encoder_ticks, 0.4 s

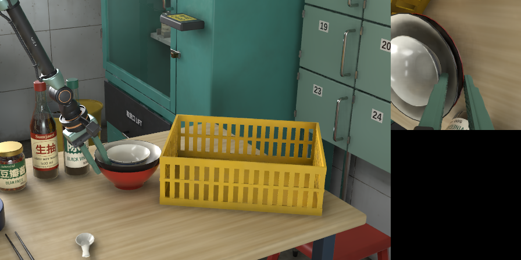R joints -3 9 146 -1 -90, 350 20 71, 43 2 -90, -90 -5 -43, 23. Camera -228 -1397 782, 48 79 -37, 86 -51 2
2011,2151,3714,2041,1023,23

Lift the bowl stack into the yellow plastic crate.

2010,2153,3706,2046,1024,0
